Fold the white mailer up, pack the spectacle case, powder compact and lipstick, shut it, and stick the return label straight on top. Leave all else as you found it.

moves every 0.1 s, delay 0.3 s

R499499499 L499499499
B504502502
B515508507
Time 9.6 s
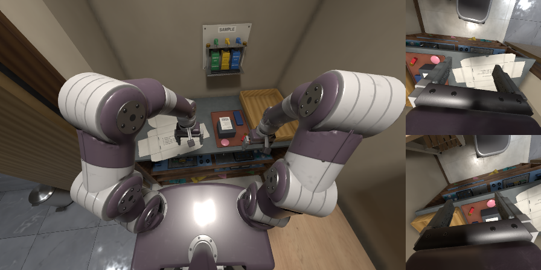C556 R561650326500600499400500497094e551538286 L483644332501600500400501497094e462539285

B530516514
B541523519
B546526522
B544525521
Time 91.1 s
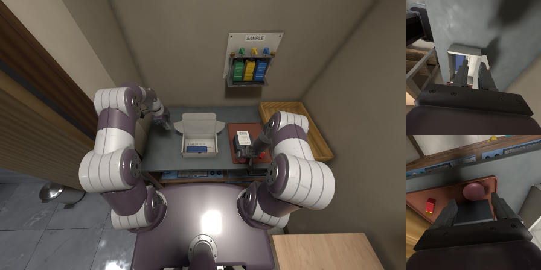C557 R563703338500597523400500499078e558580305 L448663370520598503499497600026e444565312

R500516500
R500507499
hold
hold
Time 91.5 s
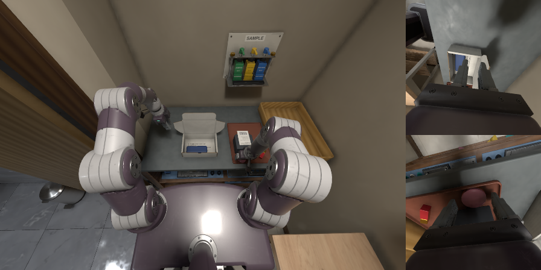C557 R563712339500597522400500499078e558590307 L448663370520598503499497600026e444565312

R500499499500500500494
hold
hold
R500500499500500500494
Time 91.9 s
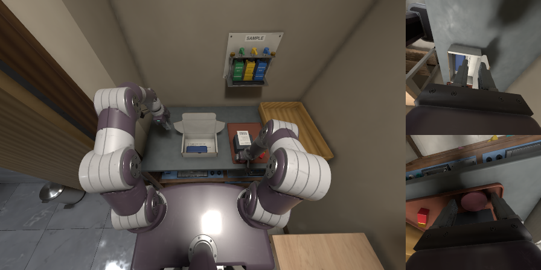C556 R563713339500597523400500499078e558590307 L448662370520598503499497600026e444565313

hold
R500499499500500500494
hold
R499499499500500500494
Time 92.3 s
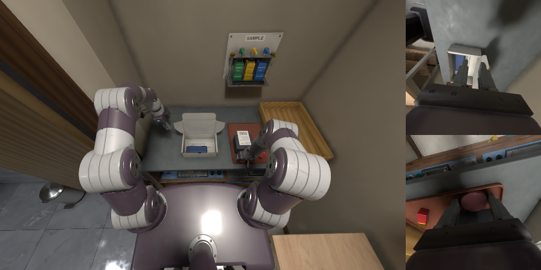C556 R563713339500597522400500499066e558590307 L448662370520598503499497600026e444565312

hold
R500499500500500500494
hold
R500499499
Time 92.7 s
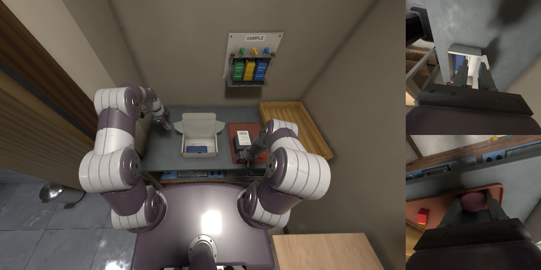C556 R563713339500598522400500499057e558590307 L448662370520598503499497600026e444565312

hold
hold
R500484499
R500467499
R499453500500501497500
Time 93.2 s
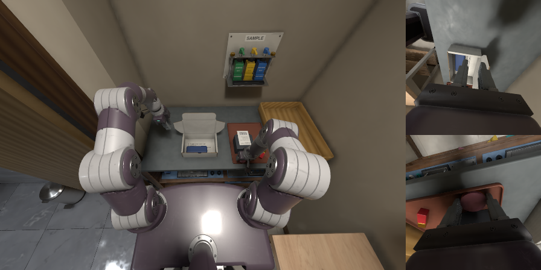C556 R563713339500598522400500499057e558590307 L448662370520598503499497600026e444565312

R495446501499502495500
R479449509500501496500
R462460518501500499500
R450479526502499501500
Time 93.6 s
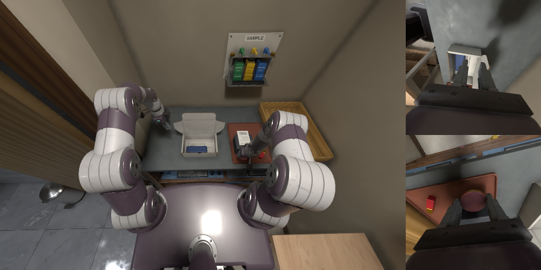C556 R563695340504597522400504500057e555574304 L447662370520598503499497600026e444565312

R443495529501499502500
R439501530501499503500
R438502528501499503500
R438504525501499503500e464509523 Le500501500
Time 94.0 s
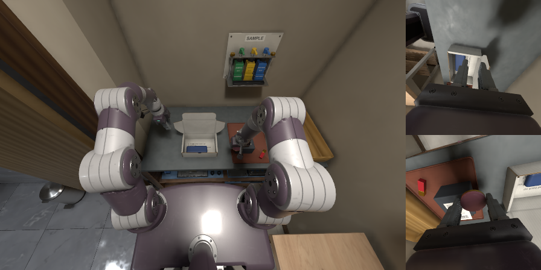C556 R544685350505597524400505500057e543566307 L448662370520598503499497600026e444565313

R437505522500499503500
R437507519500499503500
R438508516500499503500
R444507514
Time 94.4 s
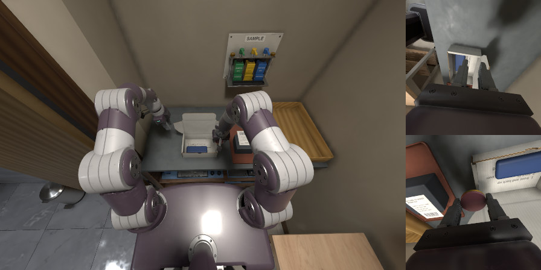C556 R518687361502597524400503499057e527571316 L448663370520598503499497600026e444566312

R451505512
R459504509499500501500
R467504507
R481502504
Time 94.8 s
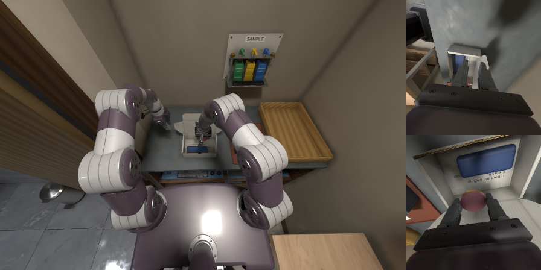C557 R494691368500597524400501499057e514578318 L448663370520598503499497600026e444566312

hold
R500499499500500501500
R501499498
hold
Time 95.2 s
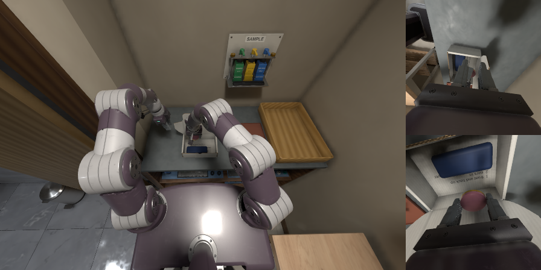C557 R485692370500597523400500499057e509582319 L448664370521598503499497600026e445566312

R500502499
R501518499
R501534498
R501542498
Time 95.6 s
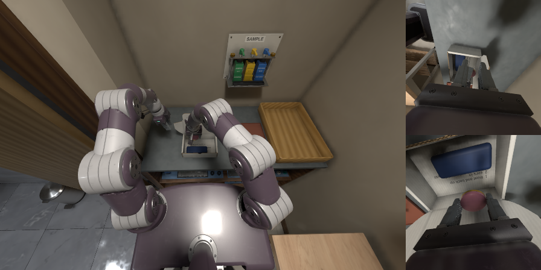C557 R485692370500597522400500499057e509583320 L448663370521598503499497600026e444566312

R501542499
R501531498
R501518498501500500510
R501508498
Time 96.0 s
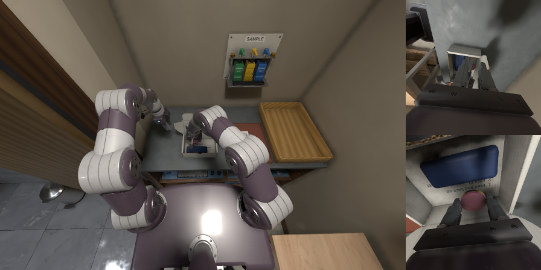C557 R485709370500598522400500499057e507596323 L448664370521598503499497600026e444566312

hold
hold
hold
hold
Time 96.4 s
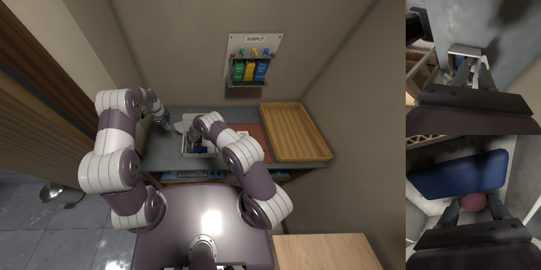C557 R485714370500597523400500499067e507601323 L448663370521598503499497600026e444566312

R500477500
R502454499
R512442496500502501500
R525443493499505502479
R545461490497508501500
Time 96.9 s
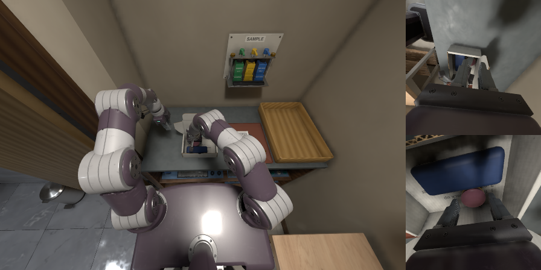C557 R485705370500597523400500499067e508593321 L448664370521598503499497600026e444566312

R562482487495510500500
R570495485495512500500
R572498484496513500500
R572499483497512500500
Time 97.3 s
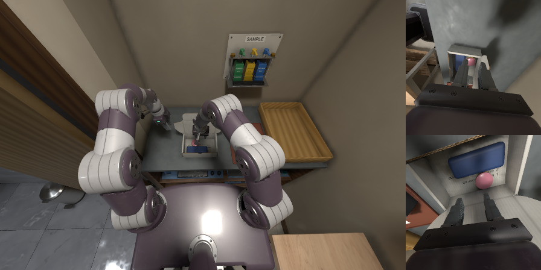C556 R502688367500598520400498509046e519575319 L448663370521598503499497600026e444566312

R572499483497512500500
R572499484498513499500
R571499484498513499500
R571499484498512499500
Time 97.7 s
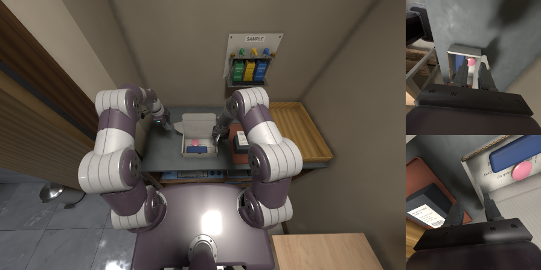C557 R532688360502599515404497527046e536569319 L448663370521598503499497600026e444566312

R572499483498512498500
R572499483499512498500
R572499483500512498500
R571500484500511498500
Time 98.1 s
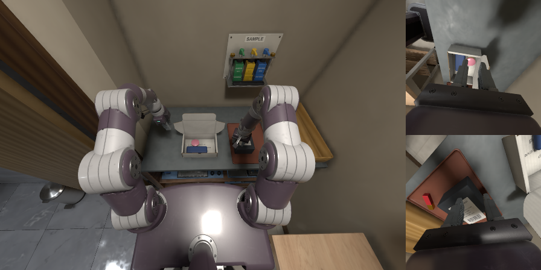C557 R561688354504599512410499544046e554568318 L448663370521598503499497600026e444566312

R567503484500510497500
R554515488
R537528491500503499500
R520534495500501500500
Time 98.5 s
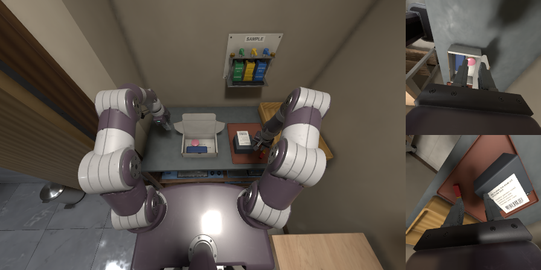C556 R590689348508599512418500557046e572569314 L447663370521598503499497600026e444566312

R507532498500499500500
R501520499
hold
hold
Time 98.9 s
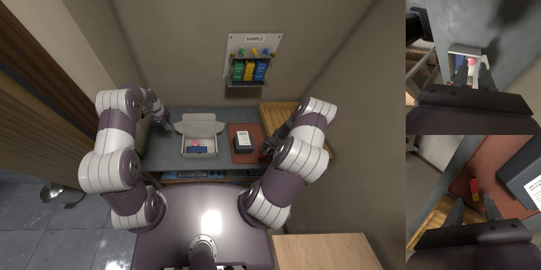C557 R600702347508599511419500559046e581581317 L447663370520598503499497600026e443566312

hold
hold
hold
hold
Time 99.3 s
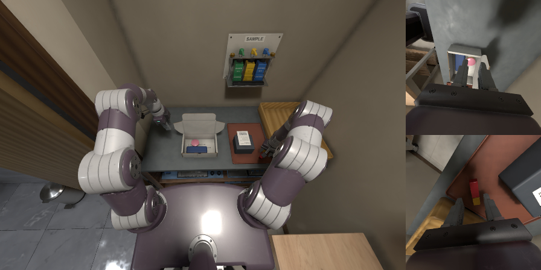C556 R600704347508599511419500558046e582582318 L448663370520598503499497600026e444566312

R499499499
hold
R499499499
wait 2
R498514501500502500500
R498527503
R499525502500502500500
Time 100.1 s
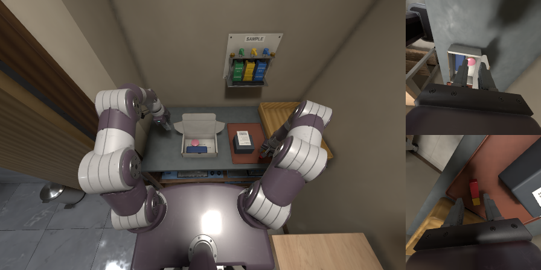C556 R600704347508599511419500558046e582582318 L447663370520598503499497600026e444566312

R499516500
R499507499
hold
hold
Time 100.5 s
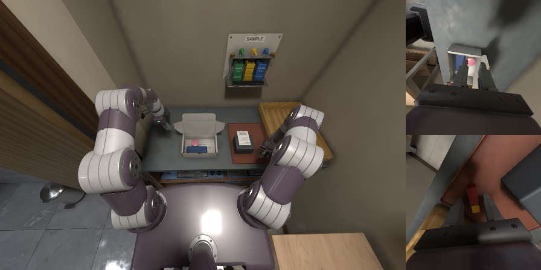C557 R599713347508599511420500560046e582591320 L447663370520598503499497600026e444566312

R500499499501500500494
hold
R499499499500500500494
R499499499
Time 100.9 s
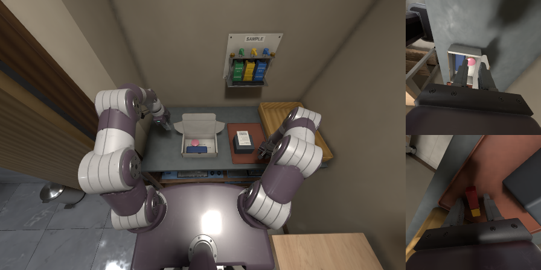C556 R599714348508599511420500561044e583592321 L448663370520598503499497600026e444566312

R500499499500500500494
R500499499
R499499499500500500494
hold
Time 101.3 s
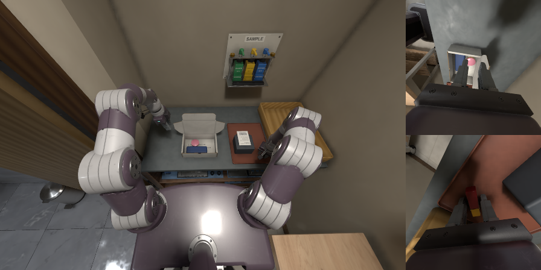C557 R599714348508599511420500560028e582592321 L447663370520598503499497600026e444566312

R500499499500500500494
hold
R500499499500500500494
hold
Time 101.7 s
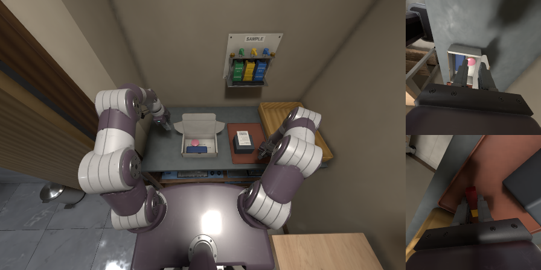C557 R599714348508599511420500561019e583592321 L447663370520598503499497600026e444566312

hold
R499482500
R499464500
R497448499500500499500
R492441500500499499500
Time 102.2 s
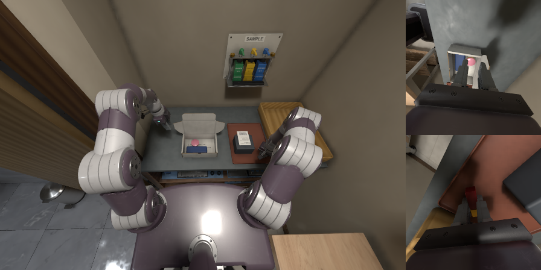C557 R599712348508599511420500561019e582590320 L447663370520598503499497600026e443566312

R473448503499494500500
R451463507498488500500
R437481510498484501500
R430494512498483502500
